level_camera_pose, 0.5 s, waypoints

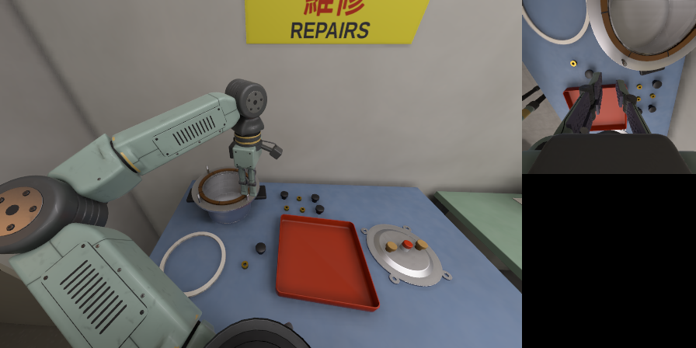R -31 344 385, 0 100 0, 24 0 97, 23. Base. Camera 561, 0 61 79, 100 0 0
R492586346500600500524500597023 B500500500

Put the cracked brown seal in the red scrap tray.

R469590351500600500496500600023
